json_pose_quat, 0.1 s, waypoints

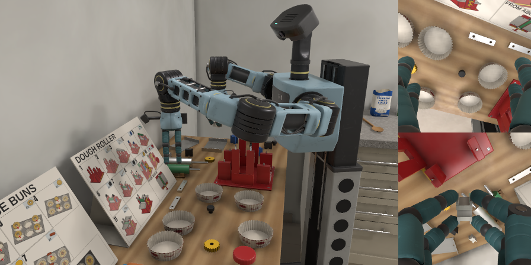R 324 -122 229, 1 -1 -100, 78 63 1, 13, tips 19 -15 130, 19 14 130, -19 16 131, -19 -16 131. L 503 162 222, 0 0 -100, 0 -100 0, 112, tips 19 66 131, 19 -66 131, -19 -66 131, -19 66 131. Base. Camera 484 1147 612, -6 -95 -32, -100 7 -2
{"right": {"position": [0.324, -0.122, 0.229], "rotation": [0.008, 0.431, 0.902, 0.000], "gripper": 0.013, "thumb": [0.019, -0.015, 0.130], "index": [0.019, 0.014, 0.130], "middle": [-0.019, 0.016, 0.131], "ring": [-0.019, -0.016, 0.131]}, "left": {"position": [0.503, 0.162, 0.222], "rotation": [0.001, -1.000, 0.000, 0.002], "gripper": 0.112, "thumb": [0.019, 0.066, 0.131], "index": [0.019, -0.066, 0.131], "middle": [-0.019, -0.066, 0.131], "ring": [-0.019, 0.066, 0.131]}, "base": [0.000, 0.000, 0.000]}

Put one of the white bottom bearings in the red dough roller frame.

{"right": {"position": [0.271, -0.049, 0.218], "rotation": [0.001, 0.260, 0.966, -0.001], "gripper": 0.001, "thumb": [0.019, -0.012, 0.130], "index": [0.019, 0.009, 0.129], "middle": [-0.019, 0.009, 0.129], "ring": [-0.019, -0.009, 0.129]}, "left": {"position": [0.502, 0.162, 0.222], "rotation": [0.000, -1.000, 0.000, 0.001]}, "base": [0.000, 0.000, 0.001]}
